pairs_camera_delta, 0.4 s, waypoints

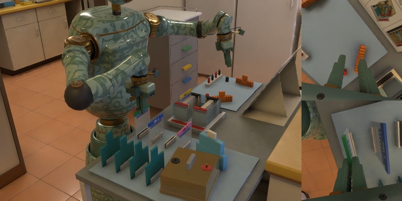R -36 39 1306, 5 90 43, 82 21 -54, 4. L 372 -179 1571, 22 88 43, 2 43 -90, 24. Base. Camera 725, -5 -90 -43

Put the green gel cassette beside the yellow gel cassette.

R: position x=+31 y=-78 z=-13 rotation rx=+0.8 ry=-0.1 rz=-0.8 grip=-4 | L: position x=+0 y=+0 z=+0 | base forward=+0 left=+0 turn_left=+0.0
